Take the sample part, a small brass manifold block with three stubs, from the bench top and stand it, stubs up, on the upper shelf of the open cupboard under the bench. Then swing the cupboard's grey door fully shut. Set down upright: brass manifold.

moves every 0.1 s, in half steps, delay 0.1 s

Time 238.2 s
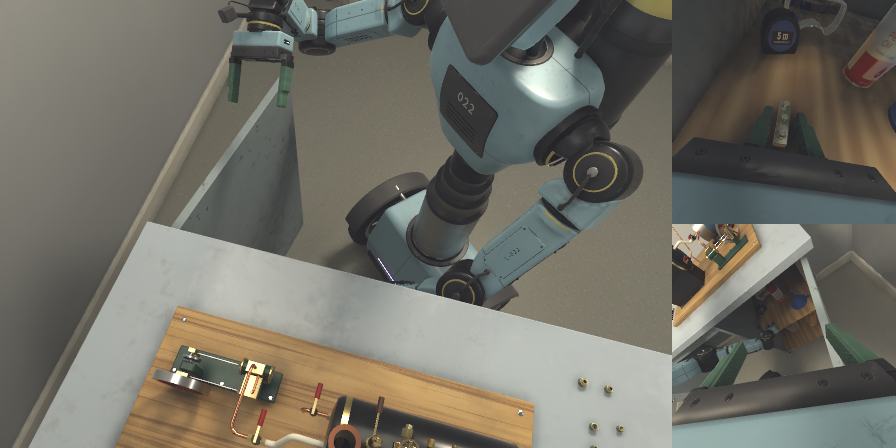C562 R461672412487561422414532539110e489699495 L493791300480554418403500524040e565718334

R500500500500500500487 L500498502
R495508507499494504500 L502488511
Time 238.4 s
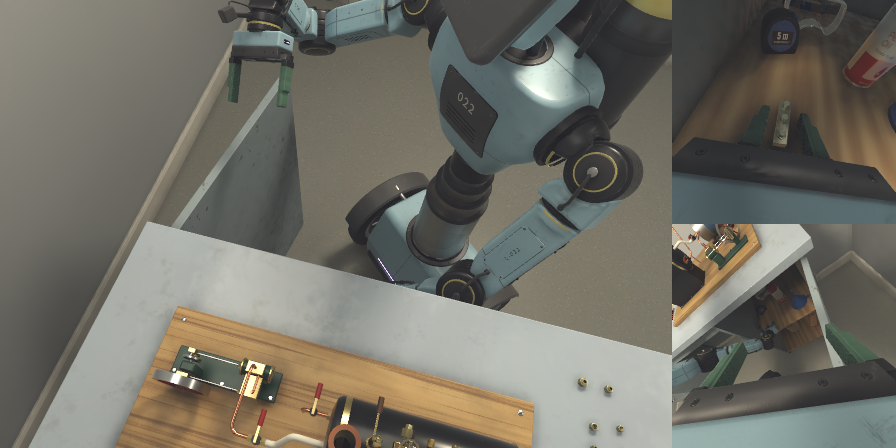C562 R461672412487561422414532539110e489699495 L493791300480554418403500524040e565718334

R487518518499486508466 L508474524
R478528529498476512500 L515464539500498500500
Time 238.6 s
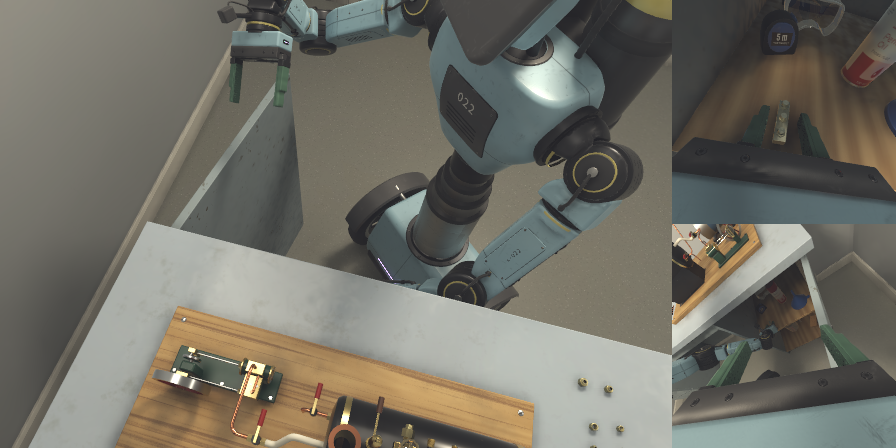C562 R460674414489560421411530535084e490700496 L494788302480554418403500524040e567718332

R473536536497470514472 L520462555500496500500
R470540539497468516500 L534480569498488500500
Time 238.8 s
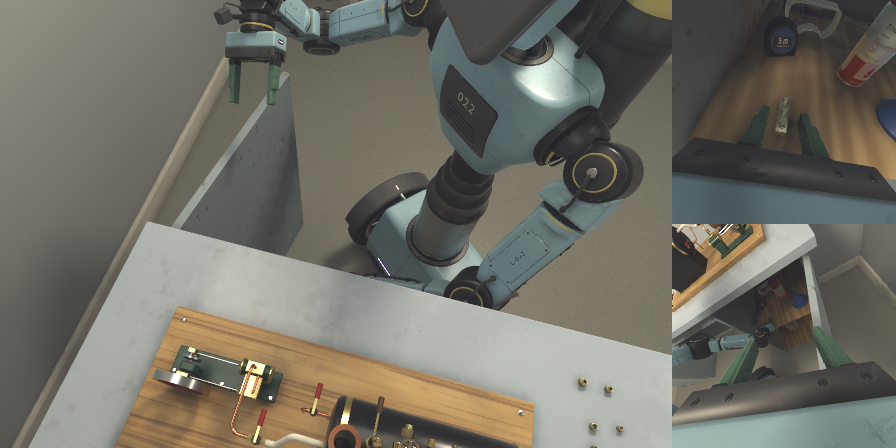C562 R457677418495559419406526524063e493702498 L496784308481554418403500523040e570719330

R470540539497468518473 L550506582498478500500
R470540539499466518500e508508501 L563524587498474500500
